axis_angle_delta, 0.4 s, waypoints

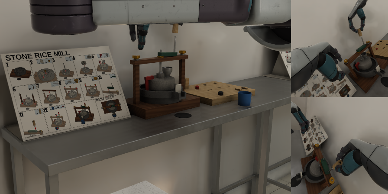R 740 -87 362, 5 9 -100, 76 64 9, 13, tips 22 39 153, 33 74 155, 9 71 154. L 634 189 304, 35 -24 -91, -84 36 -41, 40, tips 22 -28 153, 34 -89 155, 9 -88 154. Base. Camera -373 957 419, 76 -60 -25, -62 -78 0

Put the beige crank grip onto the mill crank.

right position: 0.0 0.0 -0.4; rotation: -0.23 0.47 0.85 0.2; gripper: 0.0; thumb: 0.0 0.9 -0.2; index: -0.1 -0.5 -0.1; middle: -0.1 -0.6 -0.3
left position: 0.0 0.0 0.0; rotation: 0.28 0.58 0.77 0.6; gripper: 4.0; thumb: 0.0 0.0 0.0; index: 0.1 -0.1 0.0; middle: 0.0 0.1 0.0
base: 0.0 0.0 0.0
